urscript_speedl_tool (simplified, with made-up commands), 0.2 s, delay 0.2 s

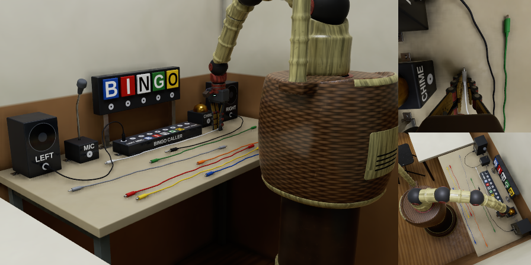R 90 509 1932, 1 100 3, 73 1 -68, 10. Base. Camera 1308, 0 27 96, 100 0 0

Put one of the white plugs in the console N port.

speedl(in_tool([0.001, -0.001, -0.033, 0.00, 0.00, 0.00]), a=5)
rq_move(255)
set_base([0.000, 0.000, 0.00])
